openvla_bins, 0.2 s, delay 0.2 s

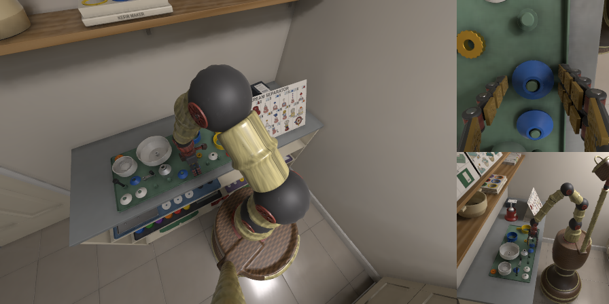R -191 88 873, 0 53 85, 45 76 -48, 69. Base. Camera 820, 0 -53 -85

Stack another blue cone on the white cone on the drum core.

128 128 128 129 127 129 98 128 128 128
